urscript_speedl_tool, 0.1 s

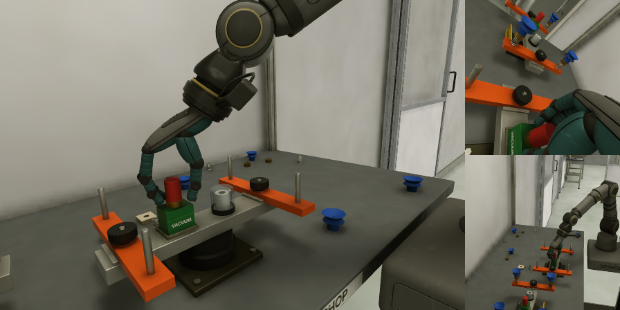R -83 129 331, 2 100 1, -100 2 2, 29, tips 12 18 104, 18 60 105, 3 60 106. Base. Camera 247, -1 23 97, 100 6 0

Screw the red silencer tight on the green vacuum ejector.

speedl(in_tool([0.000, 0.002, 0.003, -0.05, 0.06, -1.83]), a=5)
rq_move(163)
set_thumb([0.000, 0.000, 0.000])
set_index([0.000, 0.000, 0.000])
set_middle([0.000, 0.000, 0.000])
set_base([0.000, 0.000, 0.00])
